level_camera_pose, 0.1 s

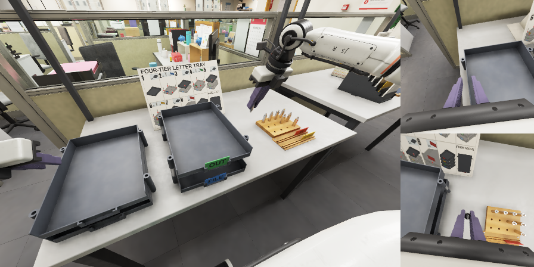R 221 288 516, -11 95 29, 92 -1 39, 14. L -450 332 249, -23 81 54, 92 0 38, 28. Base. Head -21 41. Camera 456, 0 66 75, 100 0 0
R555572379489595529592499539014 L388583312477581554592500538028 B500500500 E500500

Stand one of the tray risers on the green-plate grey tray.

R540569377488595528592500539000 E499500
